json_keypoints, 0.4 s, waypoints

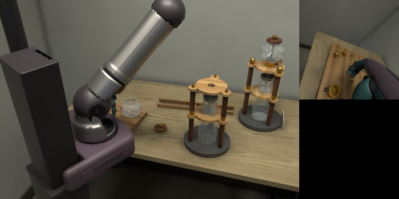R 271 250 124, 0 -1 -100, -1 100 -1, 58, tips 15 10 124, 24 83 125, 6 83 125, -10 40 66, -21 39 60. Base. Camera -327 -701 848, 56 64 -52, 74 -68 -3
{"arm": {"points": [271.2, 251.2, 243.9, 271.8, 211.4, 124.2, 271.0, 289.4, 123.6], "thumb": [15.1, 10.3, 124.0], "index": [23.9, 83.3, 125.3], "middle": [6.4, 83.3, 125.1], "ring": [-9.7, 40.4, 66.0], "little": [-21.4, 38.9, 59.8]}, "base": [0.0, 0.0, 0.000]}

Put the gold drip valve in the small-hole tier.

{"arm": {"points": [269.6, 249.6, 164.6, 270.4, 209.9, 44.8, 269.6, 288.2, 44.5], "thumb": [15.2, 10.1, 123.9], "index": [23.9, 83.4, 125.3], "middle": [6.3, 83.5, 125.1], "little": [-21.6, 38.8, 59.4]}}
